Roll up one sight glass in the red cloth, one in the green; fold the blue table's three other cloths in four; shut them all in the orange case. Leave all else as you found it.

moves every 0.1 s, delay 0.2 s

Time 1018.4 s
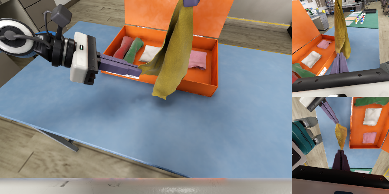C555 R521526324524596488544500590002e555472277 L494570325582553521524500403002e378514272 E500555

R489505505502491504500 L474495503498503508500e496494491
R489506505502491504500 L475495503498502509500e497493492
R489507505501492504500 L475494503498502509500e499492494
R488508506501492504500 L475494503498502509500e500491495
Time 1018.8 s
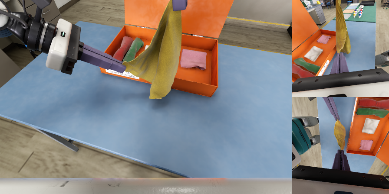C555 R517528326520598493531500595002e555472277 L483568326576563516521500402002e376512267 E500555

R488508506501493505500 L474493503498502510500
R487508505501493505500 L474493503498502511500
R487508506501493505500 L475492503498502511500
R487510506501493504500 L475492503498502511500
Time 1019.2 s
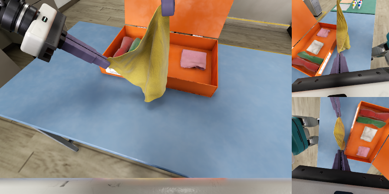C555 R511532328514599497518500598002e556474279 L470565327566575512518500402002e376508264 E500555

R486511506501493505500 L474492503498502511500
R485511507501493506500 L474491503498502512500
R485512507500493506500e498506505 L475491504498503513500e510484503
R485514507500494506500 L475491505498502514500e512482504
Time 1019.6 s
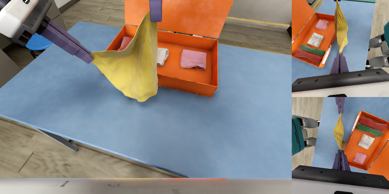C555 R505536331508600499509500600002e556475281 L460562329554583508515500401002e377505264 E500555

R484515508501494506500 L474490504498502514500e512483504
R483515508501494506500 L474490504498502514500
R483516508500494506500 L476489505499502515500e512488507
R483517508500495506500 L477489505499502515500e511492509
